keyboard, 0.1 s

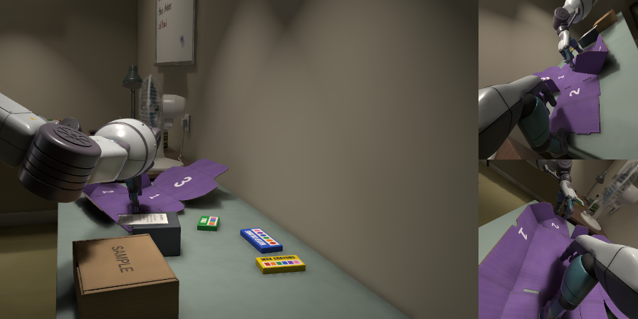R -313 397 1343, 1 100 2, -28 -2 96, 81, tips 24 -13 151, 22 122 155, 8 55 93. L -479 396 1618, 34 94 -7, -82 33 47, 37, tips 22 -18 140, 23 -96 142, 8 -54 93. Base. Camera 416, 1 18 98, 100 -4 0

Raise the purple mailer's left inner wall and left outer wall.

R> x15 L> a4 w5 x1
